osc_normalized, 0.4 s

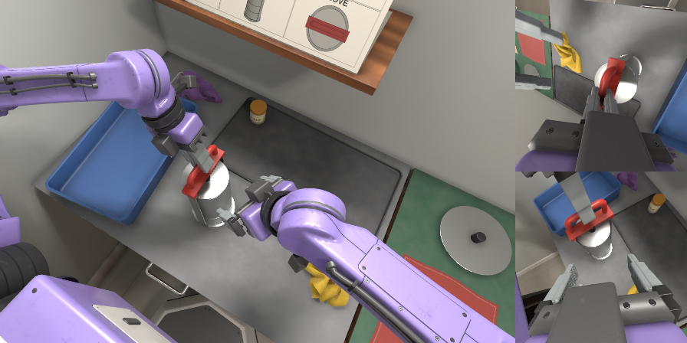R 394 35 266, 17 59 -79, 96 -28 0, 94. L 412 152 261, 4 -41 -91, -8 91 -41, 11. Base. Camera 219 -79 798, 40 22 -89, 55 -84 4

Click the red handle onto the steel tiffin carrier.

[0.000, 0.000, 0.000, 0.000, 0.000, 0.000, -1.00, 0.006, 0.017, -0.002, 0.000, 0.000, 0.000, 0.99, 0.000, 0.000, 0.000]
